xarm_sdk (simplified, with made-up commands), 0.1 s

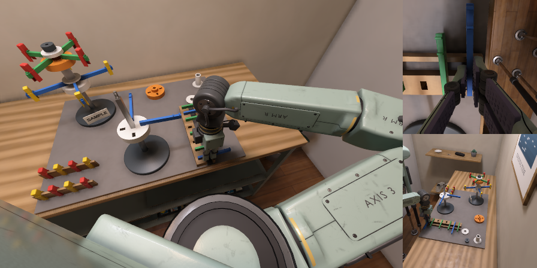R 494 91 52, 0 0 -100, -81 -59 0, 7. Base. Camera 225 24 538, 56 19 -81, 33 -95 0
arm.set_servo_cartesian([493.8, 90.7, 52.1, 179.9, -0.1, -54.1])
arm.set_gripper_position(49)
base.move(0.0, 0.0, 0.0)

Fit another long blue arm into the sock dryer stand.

arm.set_servo_cartesian([493.8, 90.7, 62.1, 179.9, -0.1, -54.1])
arm.set_gripper_position(1)
base.move(0.2, 0.1, 0.0)
